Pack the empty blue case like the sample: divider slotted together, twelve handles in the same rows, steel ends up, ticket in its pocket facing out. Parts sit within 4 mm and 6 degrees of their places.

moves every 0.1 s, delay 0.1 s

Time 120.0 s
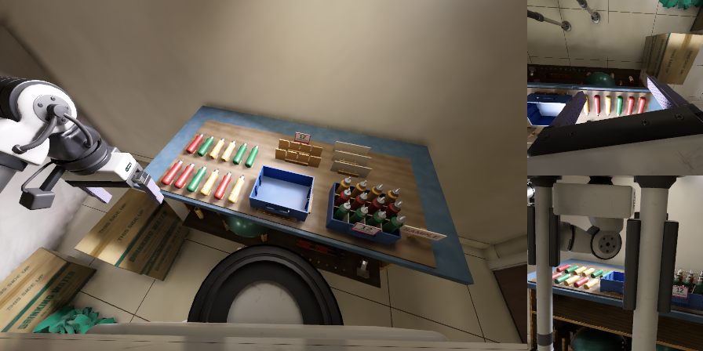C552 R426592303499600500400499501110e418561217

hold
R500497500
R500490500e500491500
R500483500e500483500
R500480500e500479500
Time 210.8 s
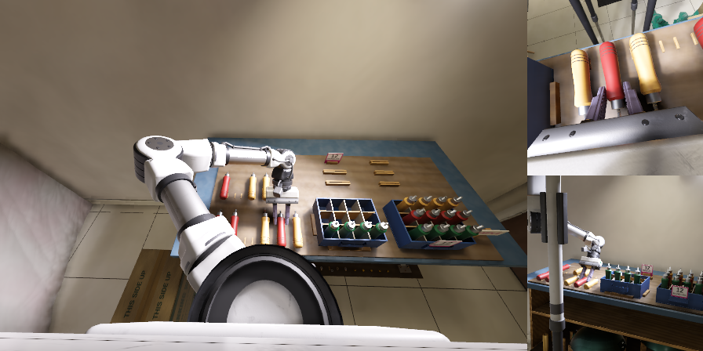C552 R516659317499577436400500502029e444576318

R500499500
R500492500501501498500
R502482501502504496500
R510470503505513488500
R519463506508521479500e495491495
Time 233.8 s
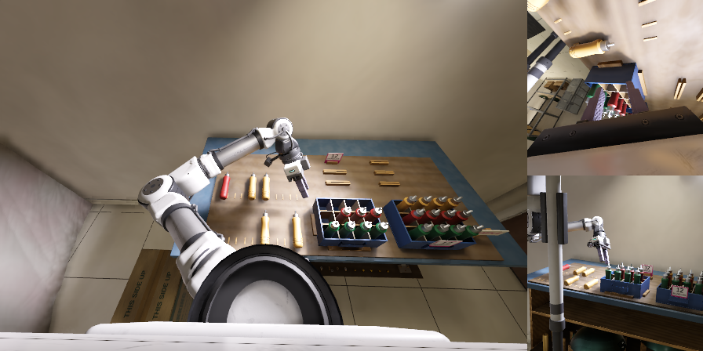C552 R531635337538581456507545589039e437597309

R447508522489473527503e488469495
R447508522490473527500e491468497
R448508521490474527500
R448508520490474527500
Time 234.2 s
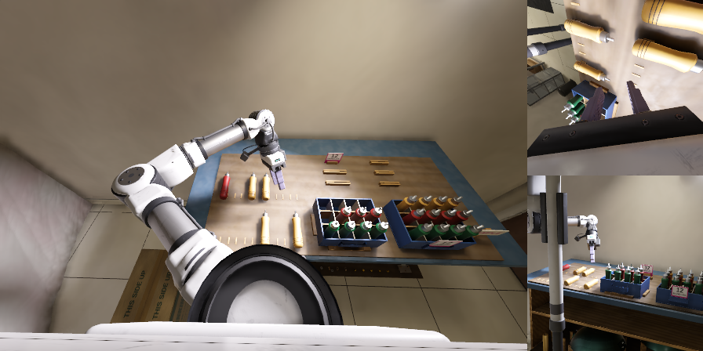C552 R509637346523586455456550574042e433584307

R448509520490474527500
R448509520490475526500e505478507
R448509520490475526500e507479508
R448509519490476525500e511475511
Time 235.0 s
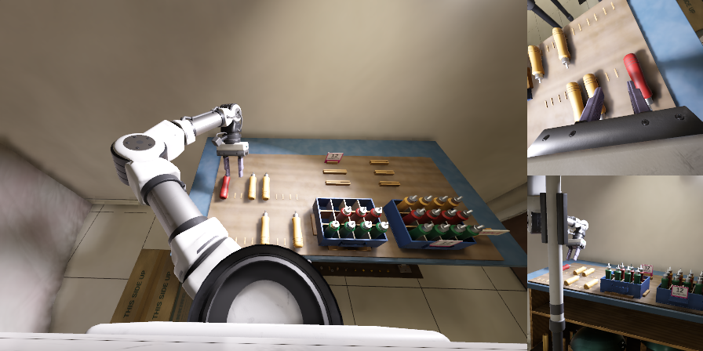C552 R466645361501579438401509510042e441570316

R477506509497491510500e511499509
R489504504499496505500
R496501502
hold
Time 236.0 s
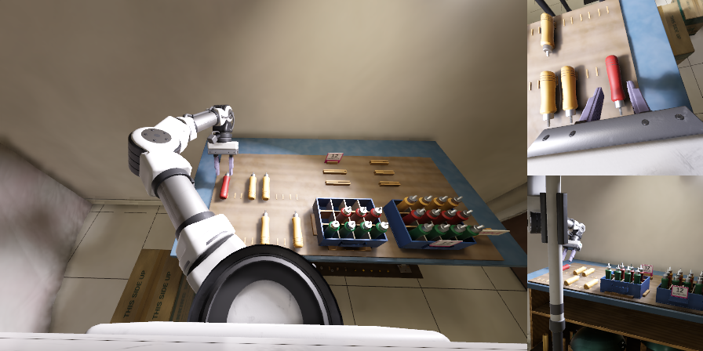C552 R460648364499577436400499501042e444572319

R501522500
R501521500
R500517500500500500475
R500509500
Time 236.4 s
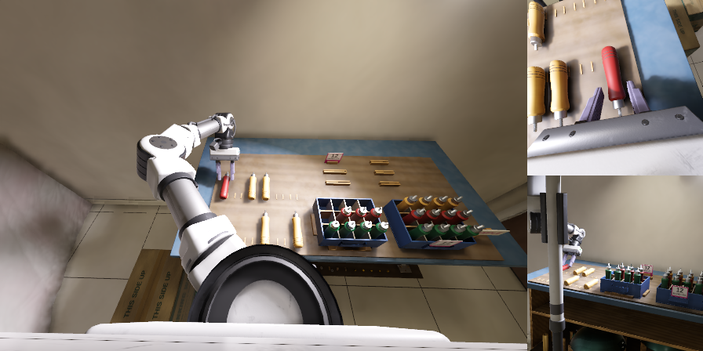C552 R460657363499577436400500502042e445577319

R500503500
hold
hold
hold
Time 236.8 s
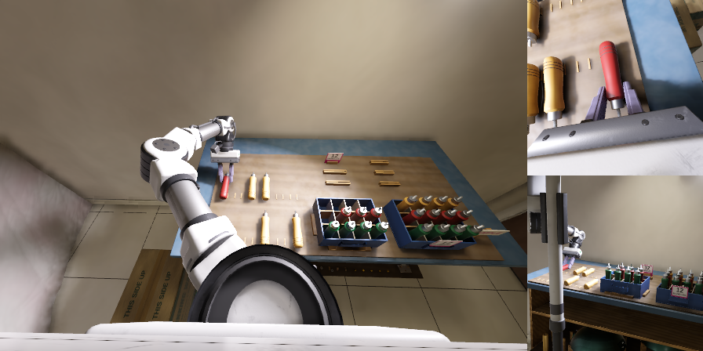C552 R460658363499577436400500502030e445578320

R500499500
R500491500
R502483499501501499500
R512475494503507493500e491479493
R523472489505514486500e485477486
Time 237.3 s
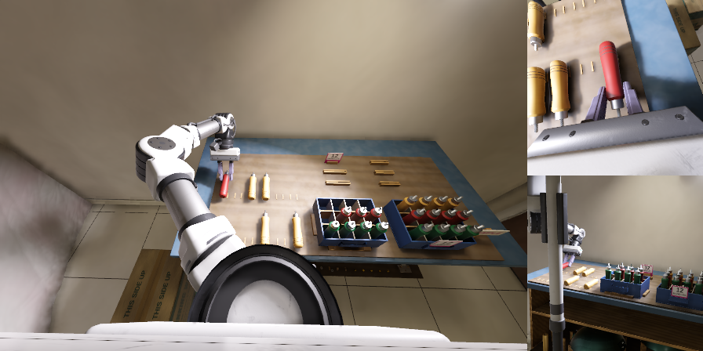C552 R462652362499578438400504506029e443573318

R535472484508522479500e480480480
R543474480510526473500e478486477
R549475477510528471500e480492478
R551476476510528470500e482501480
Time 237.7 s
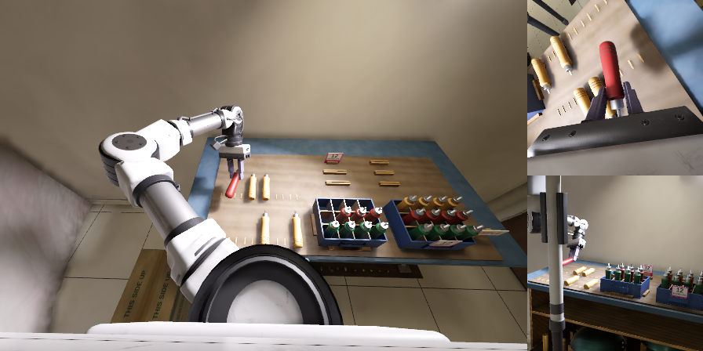C552 R479642355507585448415532542029e435567309

R552478476510528470500e484507482
R552479475511528470500
R552479475511529471500
R552479475511529471500e495524495
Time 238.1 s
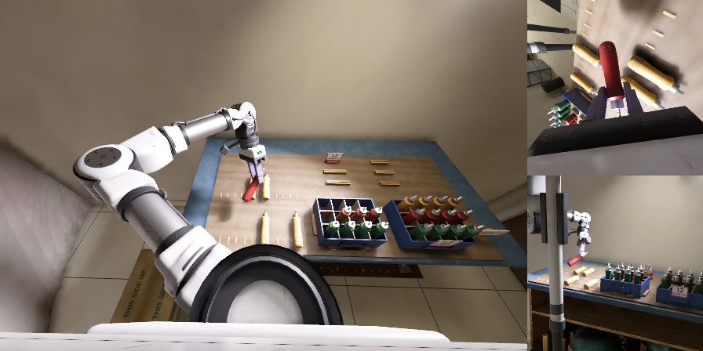C552 R500633345523587456457550575029e429571303

R552480474510529470500e498525498
R552480474510528470500
R553481473511528470500
R553482473511529471500e512536510
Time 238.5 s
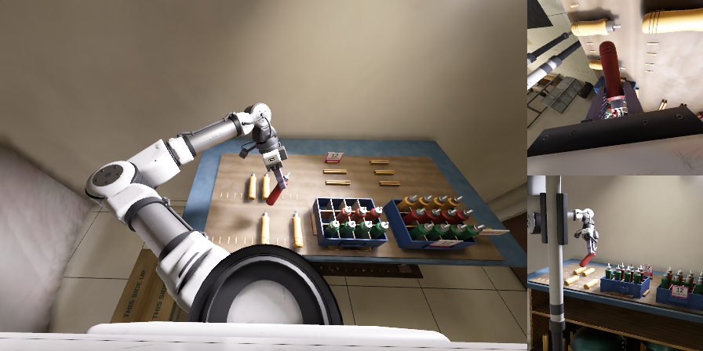C552 R522624334540581456512543590029e430583303

R553484472510529471500e516535513
R552486471510528471500e520536514
R551492471510526472500e524539514
R548497472509523476500e527535515
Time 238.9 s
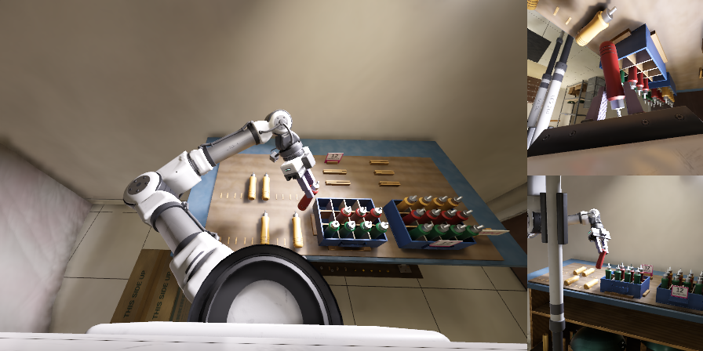C552 R544619323551569449560514579029e438598309

R537503478506516484500e523525512
R524506485503507492500e515514507
R511505493
R504502498500500500500
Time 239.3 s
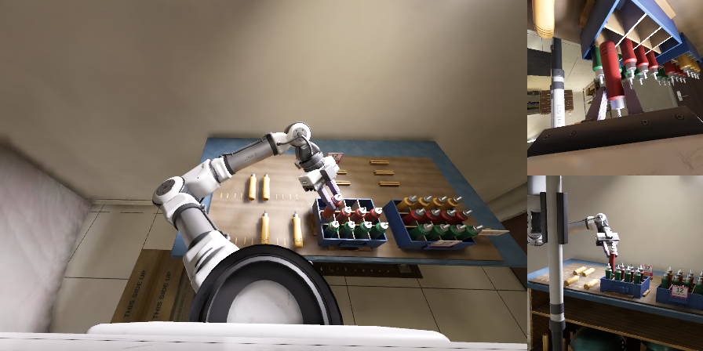C552 R555621316553565445572500570029e444606312

R500500500
hold
R499501500
R500508501
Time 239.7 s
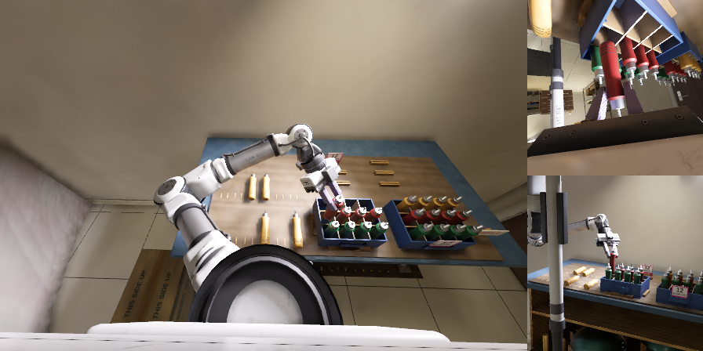C552 R555621316553565445572500569029e445606313

R501517502
R501524502
R500528501e499513493
R500528500e499512493
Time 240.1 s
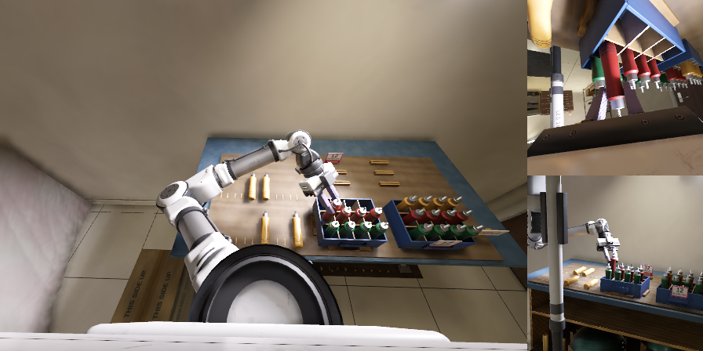C552 R555630316553565445572500569029e445610310

R500526500e498510493
R500519500e500508495
R500513500500500500510e500505497
R500506500
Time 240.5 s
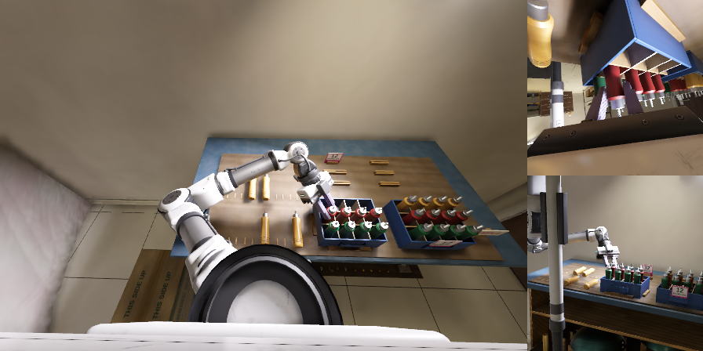C552 R555639316553565445572500569029e445614308

hold
hold
hold
hold
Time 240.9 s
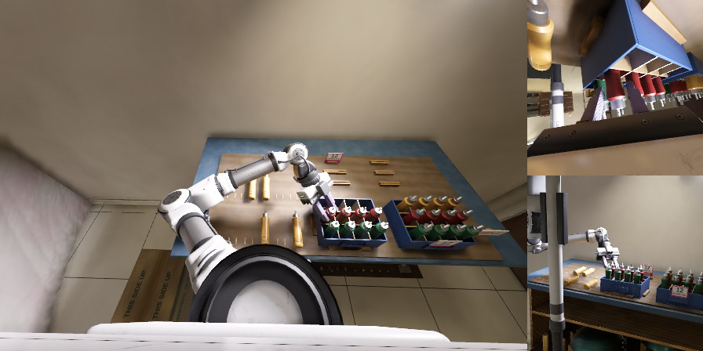C552 R555639316553565445572500569039e445614308

hold
hold
hold
hold
hold
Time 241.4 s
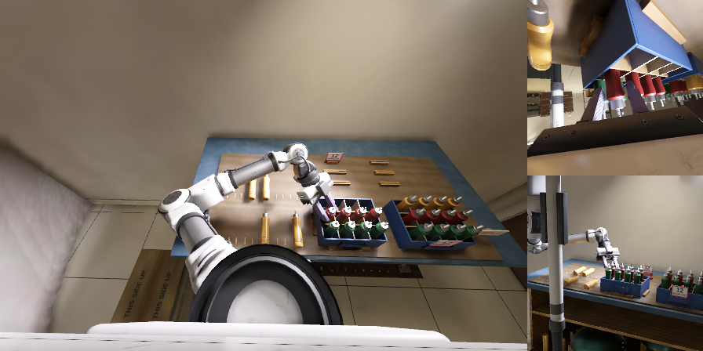C552 R555639316553565445572500569039e445614308

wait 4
R495495505
R490489510500499500500
R487485514499496503500
R486486514497493507500
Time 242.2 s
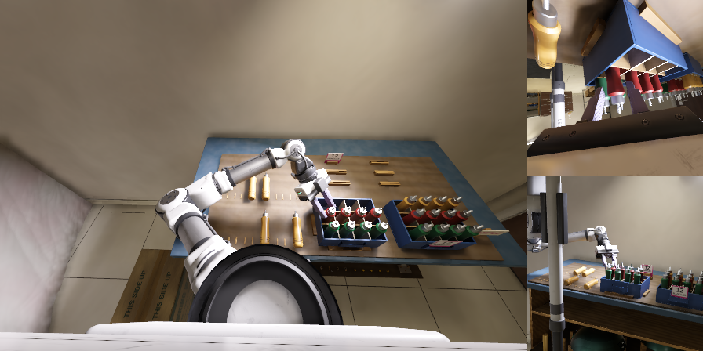C552 R552636320553565446570501571039e443612308

R485491511494485516500
R486497507491477523500e488466504
R487502503489473527500e489462505
R488505502489472528500e493461507
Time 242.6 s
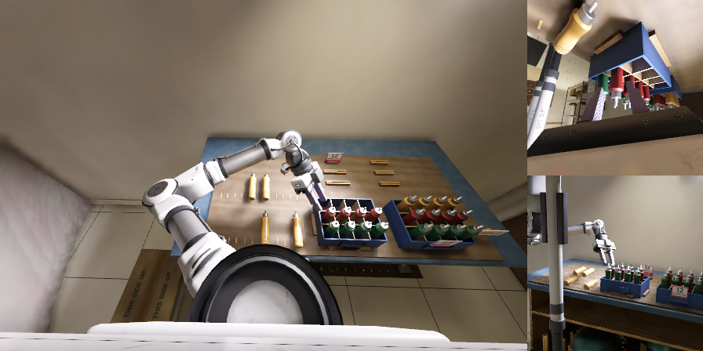C552 R546634323548574452543527586039e439599310

R488506500489472529500e498462509
R488507499488471529500e502462510
R488508498488471529500
R489508498489471529503
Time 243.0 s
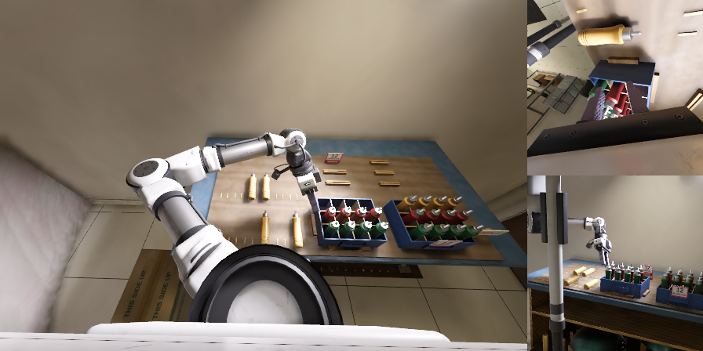C552 R541636323534583456490549587039e439584313

R489508497489472529500
R489508496489472529500e512468512
R489509495488471529500e515470512
R489509495489471529500
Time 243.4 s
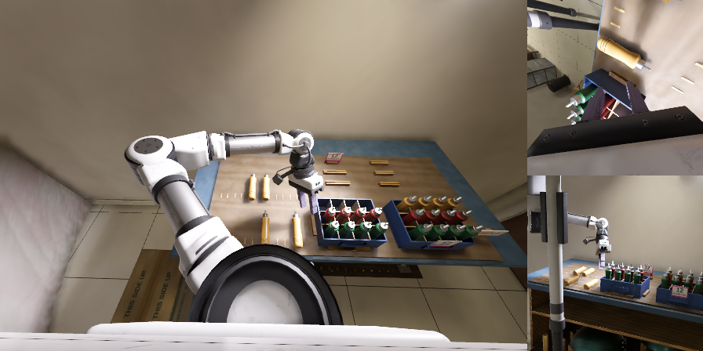C552 R537640321517587453439547564039e444572318

R489510495489471529500
R489509495489472529500
R489511494488472528500
R490511493489474527500e516490510
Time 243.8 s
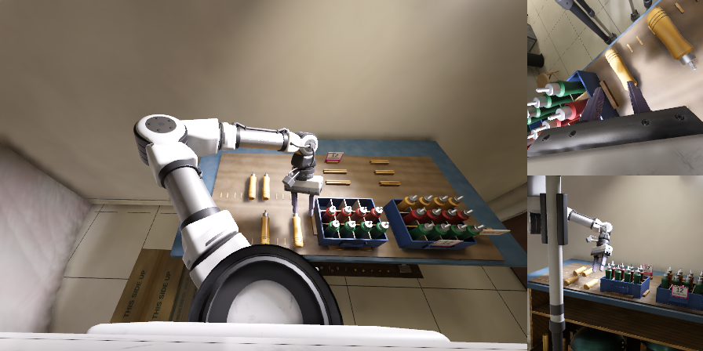C552 R532643319504582443406521525042e451564323

R492511494492479521500e514493508
R495508496495486515500
R497505498497493507500
R499501500499497502500
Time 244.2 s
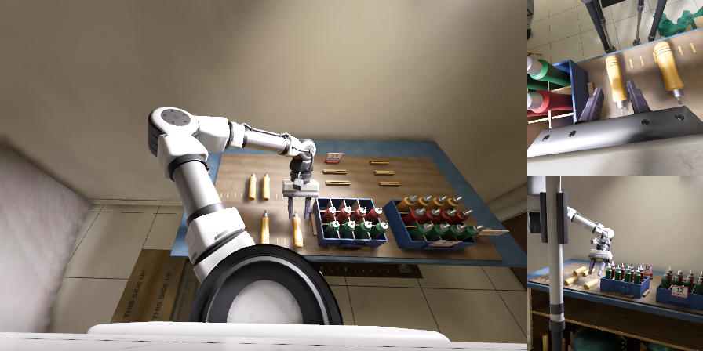C552 R530647317499577436400500502042e455563325

hold
hold
R500506500500501500500
R500513501
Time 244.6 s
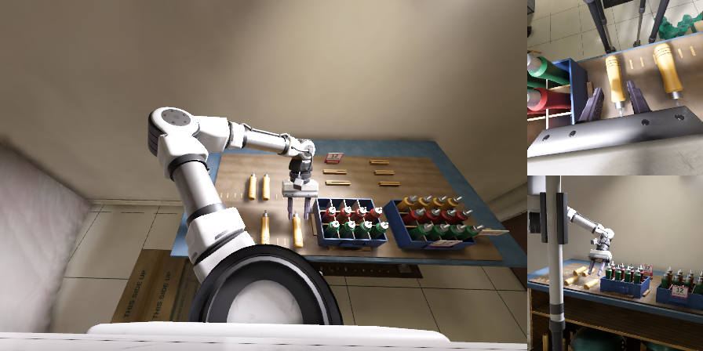C552 R530648317499577436400500501042e455564325

R501519501500501500500
R501521500
R500520500e505510504
R500517500500500500475
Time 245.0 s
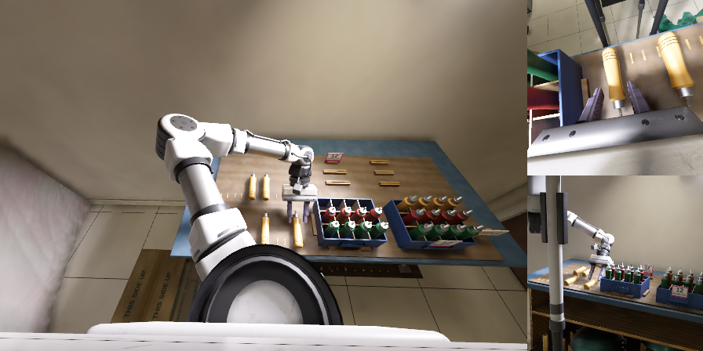C552 R530656317499577436400500502042e456569327

R500510500
hold
hold
hold
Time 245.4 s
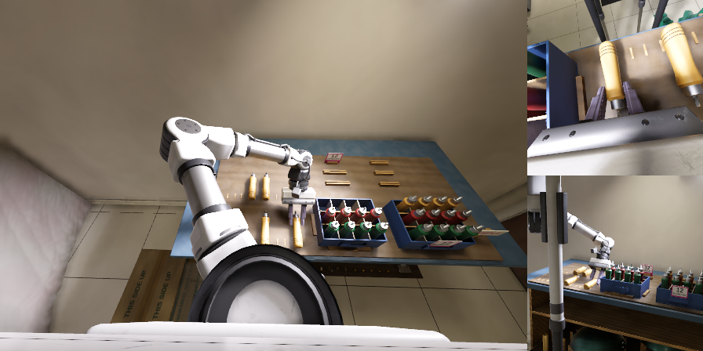C552 R530659317499577436400500502030e457570327

hold
R500498500
R500491500501502499500
R501481502502505496500
R506471509505513487500
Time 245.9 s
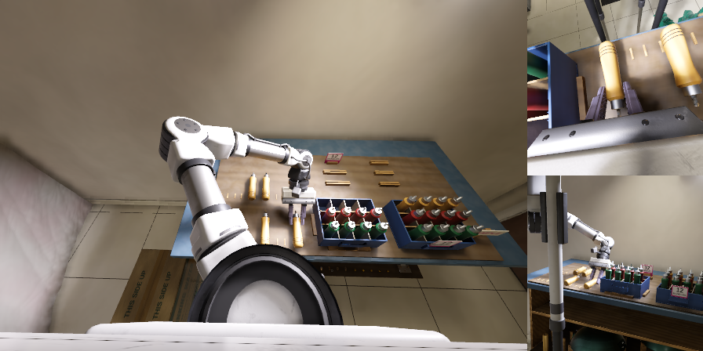C552 R530657317498578437400501504029e456568326

R513464516507521478500e491490493
R520463521510527473500e493495495
R525465523511529471500e497502498
R529468522511529471500e498509500
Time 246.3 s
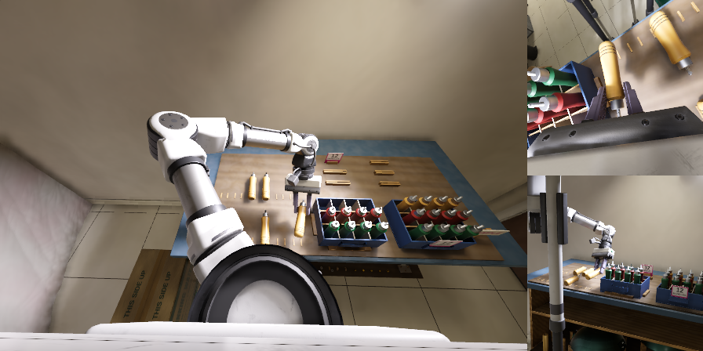C552 R536642324505584446411528536029e453566324

R531472521511529471500e501513502
R534475517511529470500e504517504
R536477514511529470500
R537479511511529470500
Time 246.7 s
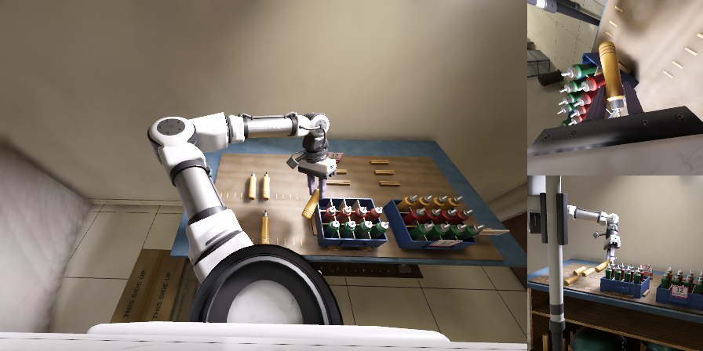C552 R549631332520587455451549572029e454572326

R538481508511529470500
R540483504511529470500e514528507
R541485499511529470500e519527508
R542488495511529470500e523529508
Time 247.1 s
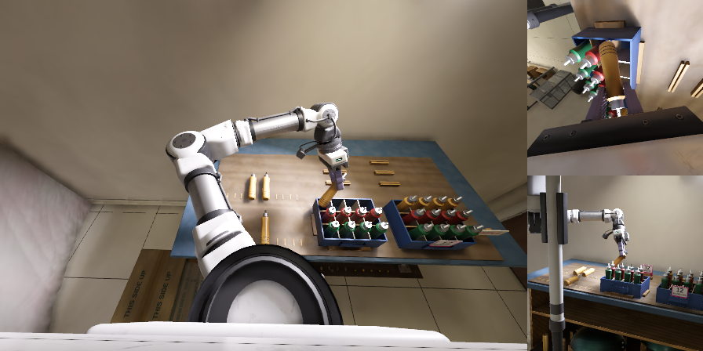C552 R565623335538581456507545589029e461584329

R543491491511529470500
R544496487511529471500
R543500484511527473500e530533504
R535503486508521478500e525526502
